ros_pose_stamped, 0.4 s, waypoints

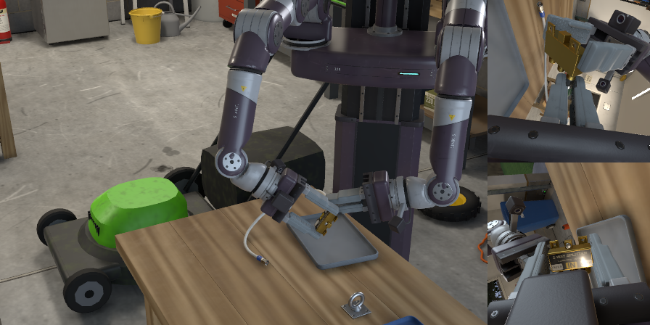R 522 -72 105, -3 85 -53, 16 -52 -84, 54. L 471 -62 118, 4 -97 -25, 8 -25 97, 10. Camera 1724 68 818, -87 -22 -43, -24 97 -2
right_pose: {position: {x: 0.5224, y: -0.0722, z: 0.1046}, orientation: {x: -0.870, y: -0.079, z: -0.028, w: 0.485}}
right_gripper: {position: 0.0538}
left_pose: {position: {x: 0.4712, y: -0.0617, z: 0.1179}, orientation: {x: 0.789, y: 0.044, z: -0.009, w: 0.613}}
left_gripper: {position: 0.0104}

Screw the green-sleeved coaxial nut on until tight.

right_pose: {position: {x: 0.5226, y: -0.0723, z: 0.1048}, orientation: {x: -0.870, y: -0.080, z: -0.031, w: 0.485}}
right_gripper: {position: 0.0442}
left_pose: {position: {x: 0.4707, y: -0.0642, z: 0.1208}, orientation: {x: 0.887, y: 0.084, z: -0.051, w: 0.451}}
left_gripper: {position: 0.0004}
